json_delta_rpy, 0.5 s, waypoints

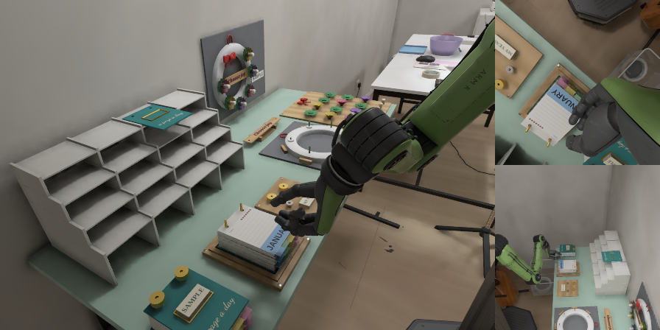R 416 -396 142, 39 -83 -40, -15 37 -92, 15, tips 15 32 124, 24 62 125, 7 62 125, -10 40 66. Base. Camera 727 -77 518, -51 -68 -53, -78 63 -5

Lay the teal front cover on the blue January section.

{"arm": {"position": {"x": 139.0, "y": -117.7, "z": 78.8}, "rotation": {"roll": -3.7, "pitch": 2.1, "yaw": 0.7}, "thumb": {"thumb_x": 0.0, "thumb_y": -0.7, "thumb_z": -0.8}, "index": {"index_x": 0.4, "index_y": 0.0, "index_z": 0.1}, "ring": {"ring_x": 0.0, "ring_y": 0.6, "ring_z": -0.5}}}
